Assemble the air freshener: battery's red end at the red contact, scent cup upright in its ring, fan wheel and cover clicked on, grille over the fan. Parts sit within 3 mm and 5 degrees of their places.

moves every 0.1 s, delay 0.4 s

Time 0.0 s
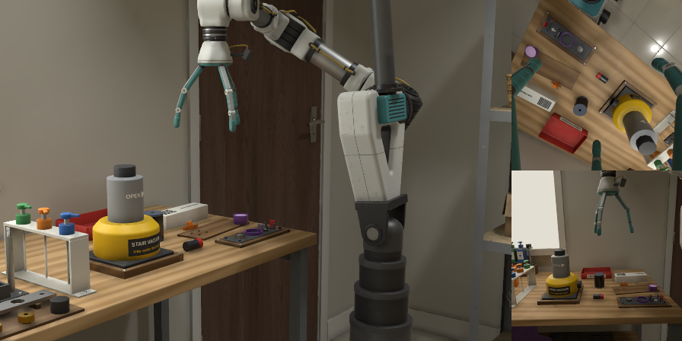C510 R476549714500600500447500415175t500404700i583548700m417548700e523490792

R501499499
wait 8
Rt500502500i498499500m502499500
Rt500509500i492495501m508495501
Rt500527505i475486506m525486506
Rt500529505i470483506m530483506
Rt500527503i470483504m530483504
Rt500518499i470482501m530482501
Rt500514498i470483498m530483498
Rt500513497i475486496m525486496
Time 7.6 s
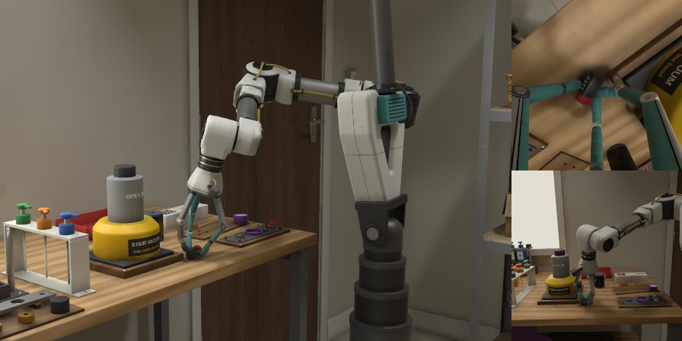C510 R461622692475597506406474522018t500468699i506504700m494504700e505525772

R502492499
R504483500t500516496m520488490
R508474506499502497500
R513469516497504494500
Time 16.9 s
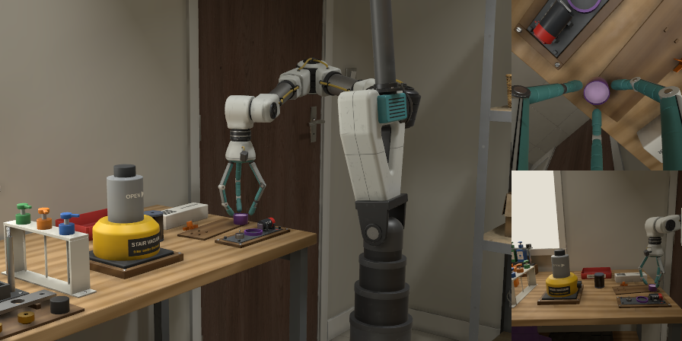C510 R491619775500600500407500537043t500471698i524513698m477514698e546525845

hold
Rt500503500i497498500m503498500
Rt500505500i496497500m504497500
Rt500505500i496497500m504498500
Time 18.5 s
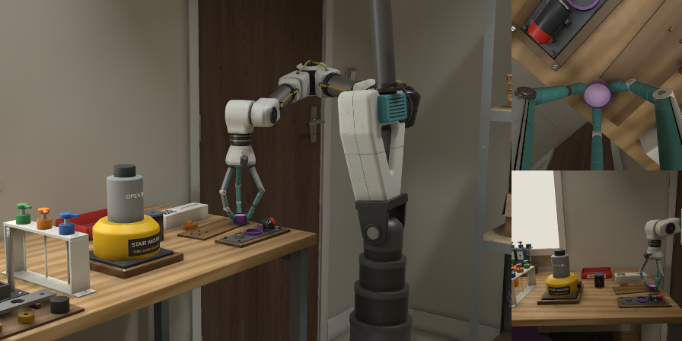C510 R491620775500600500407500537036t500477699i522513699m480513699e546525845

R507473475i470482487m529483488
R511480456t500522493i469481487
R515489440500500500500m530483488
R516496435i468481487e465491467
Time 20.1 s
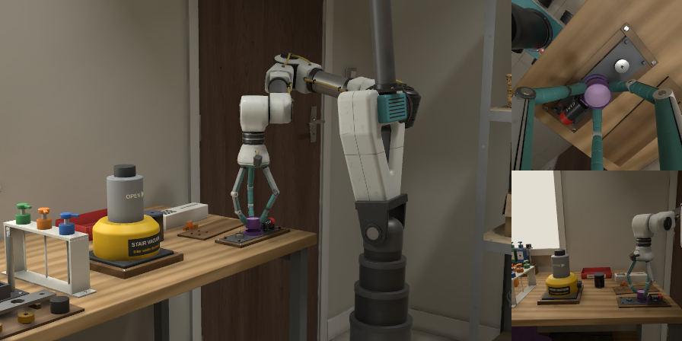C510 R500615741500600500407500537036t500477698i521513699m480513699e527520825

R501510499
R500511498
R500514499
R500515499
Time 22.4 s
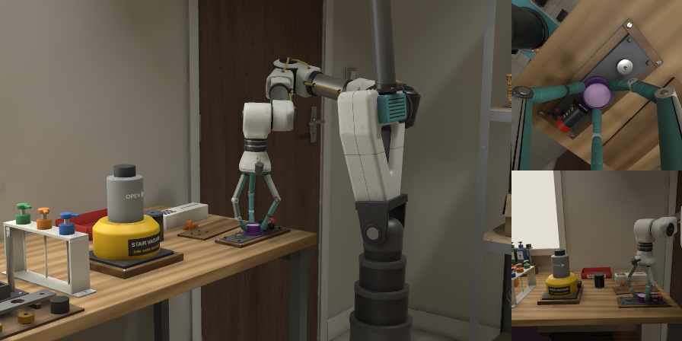C510 R500618741498600499407498538042t500473698i524514699m477514699e527521826

R443492522496496491500t500498501i501501500
R436496525495496491500
R434498526495495491500m499500500
R434500526495495492500e482519483
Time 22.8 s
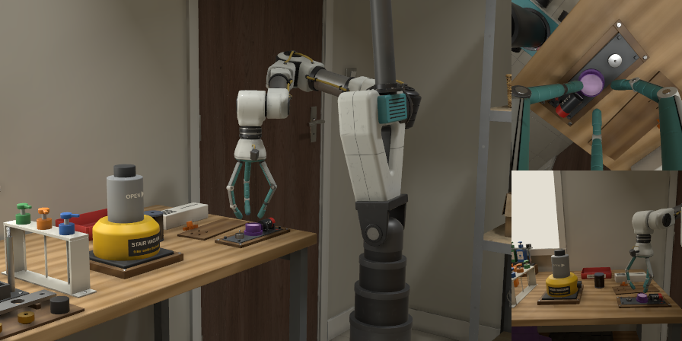C510 R493611744501600498407502536050t500469699i527516699m473516699e529519827

R438502525495496493500e479519478
R444504522496496494500e478519474
R458508517497497496500e483516478
R473511510
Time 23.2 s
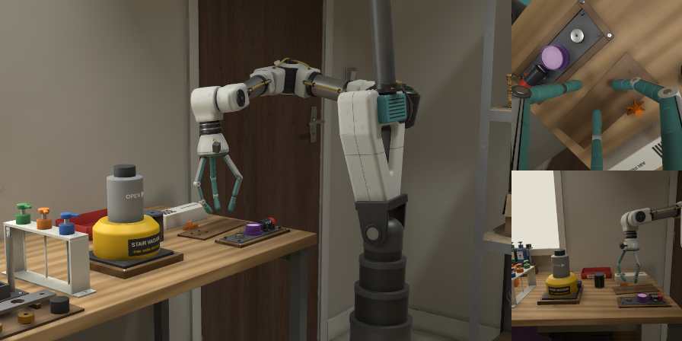C510 R471610753514599492406516530051t500468699i528516699m472516699e524525824

R487509505
hold
hold
hold
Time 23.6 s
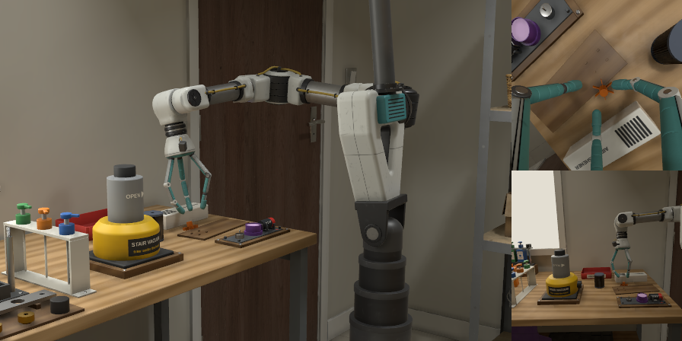C510 R455612759521597488406523526052t500468699i528516699m472516699e518531816

R502506497501500499500t500502500i498498500m502499500
R503513496t500508500i493496500m507496500
R504516496501499499500t500511500i490494500m510494500
R503515497t500505499i493496499m507496499
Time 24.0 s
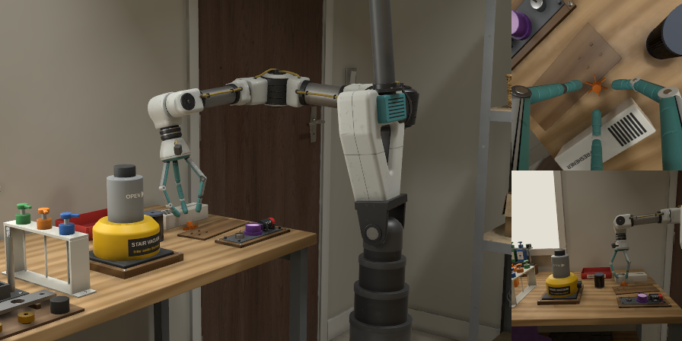C510 R454614760520597488406523526052t500468699i528516699m472516699e517532815

R504512497t500501500i499499500m501500500
R503511497t500500501i499500500m500500501
Rt500509498i490494497m510494497
R501503499t500501500i499499500m501499500
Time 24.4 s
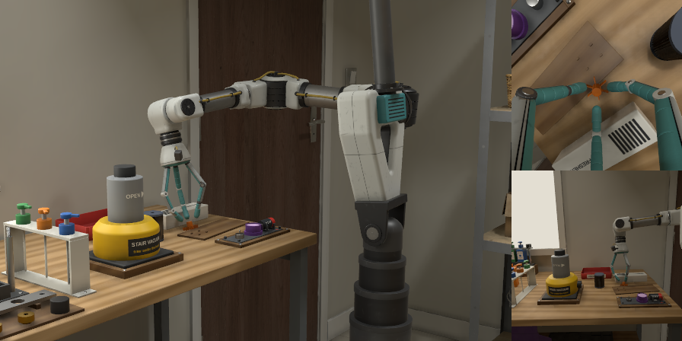C510 R455619759521597489406524525031t500477699i518511699m481511699e517534815

Rt500505499i495497499m505497499
Rt500497501i505503502m496502502
Ri503502501
Rt500501501i500500501m500500501
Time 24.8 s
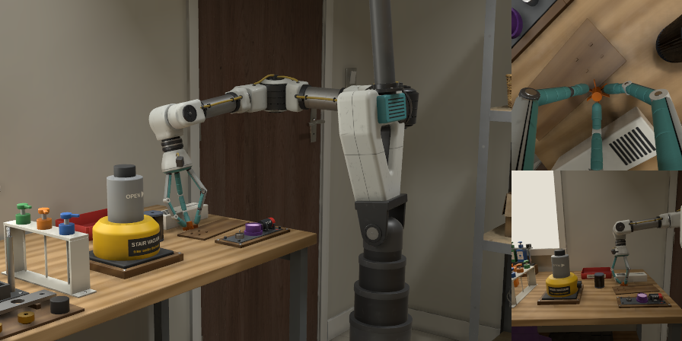C510 R455622758521597489406523525023t500481699i514508698m485509698e517536815

Rt500504500i496498500m504498500
Rt500504500i496498500
Rt500505500i496498500m504498500
Ri496498500m504498500
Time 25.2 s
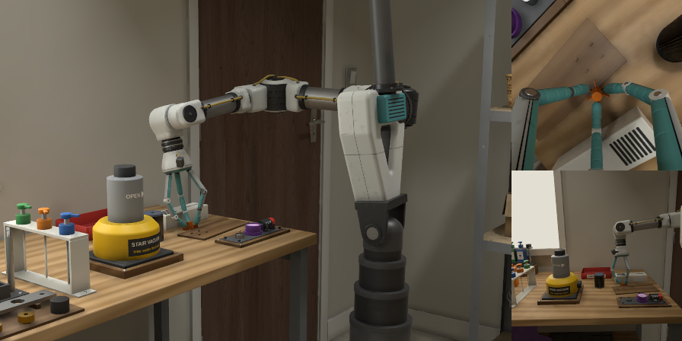C510 R455622759521597489406523525026t500481699i517510699m483509699e517536815

Rt500504500i496498500m504498500
Rt500501500i499499500m501499500
Rt500508497i490494496m510494496
Rt500515494i481489491m520489491
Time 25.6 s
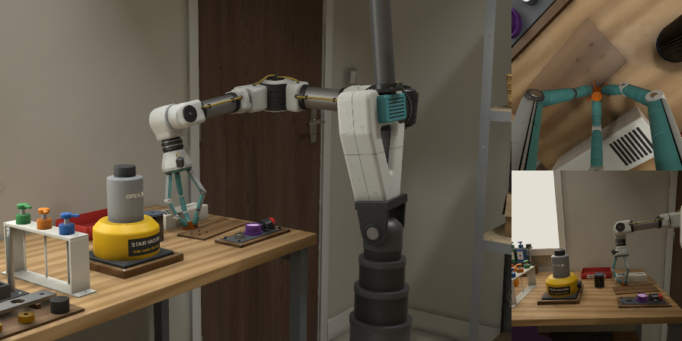C510 R455622759521597489406523525014t500487699i512507699m488507700e517536815

Rt500520491i475485487m526485487
R500498498
R499492499t500518493
R499484499500500501500t500517494
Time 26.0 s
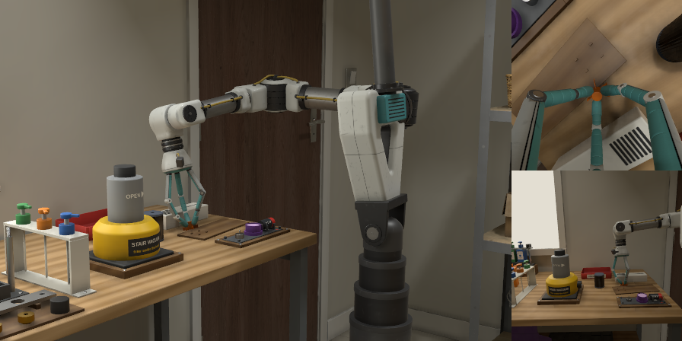C510 R455622759521597489406523525011t500489699i510506699m489506699e517536815

R504473495502500503500
R514467488503501506500e508475509
R531473474505502508500e511473512
R547485461505503508500e512476512
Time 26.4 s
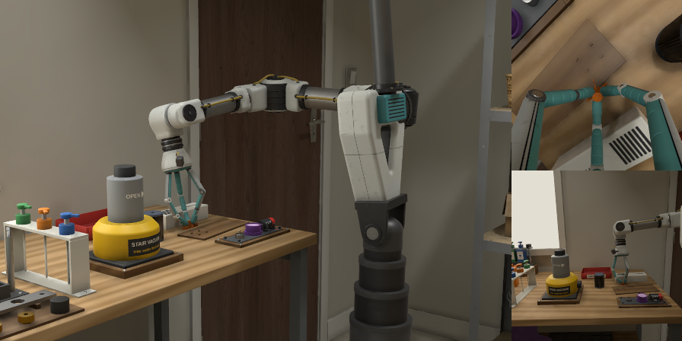C510 R455620758521597489406523525010t500490698i510506699m490506699e517535815

R558495452505503508500e508480506
R560498449504503508500i475487489e504480499
R559500451504503507500
R554501455503503506500
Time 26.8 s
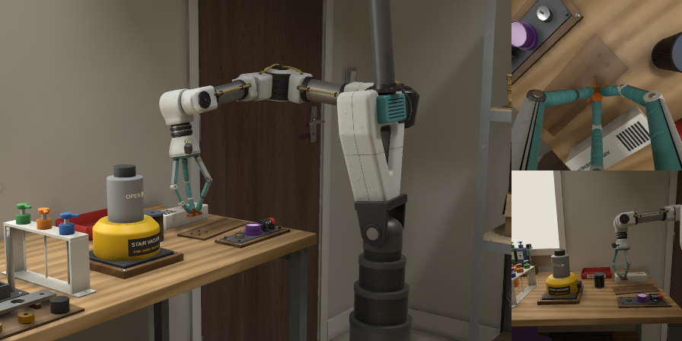C510 R463611752513599493405514528010t500490698i510506699m490506699e520526819

R543504464502503504500
R530506474501502503500
R516505486
R507503494500500500500
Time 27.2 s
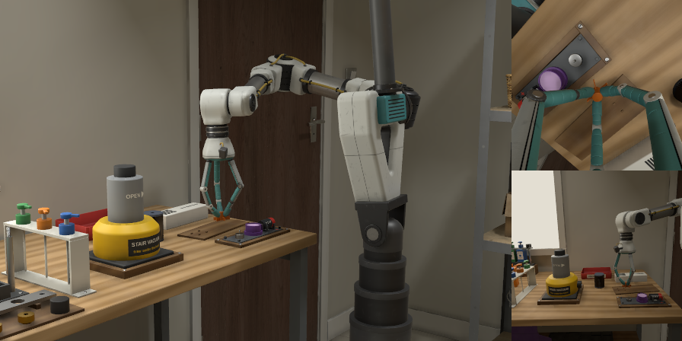C510 R483611735502600499405503532010t500490698i510506699m490506699e521519817

hold
hold
hold
R500502498502502501500
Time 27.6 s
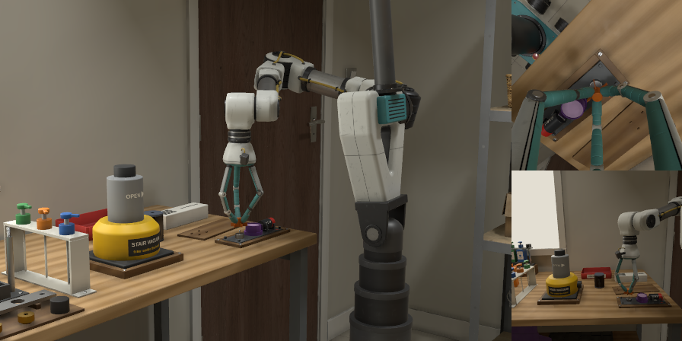C510 R491613729500600500406500533010t500490698i510506699m490506699e519518814

R500505498504504503500
R501509498505503503500
R501512499503502502500
R501514499
